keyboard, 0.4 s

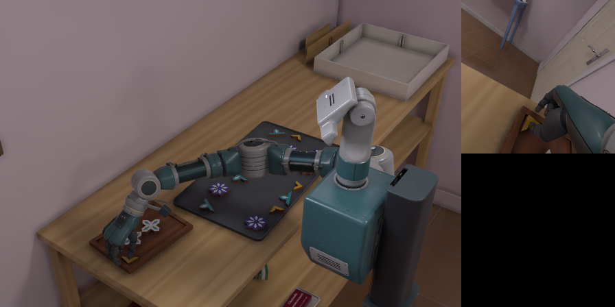R -297 1216 1224, -2 100 -1, -69 -2 -72, 12, tips 15 28 124, 15 66 125, 6 43 74, -10 40 66, -21 39 59. Base. Camera 2091, 0 58 82, 100 0 0

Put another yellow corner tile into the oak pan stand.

> d1 s2
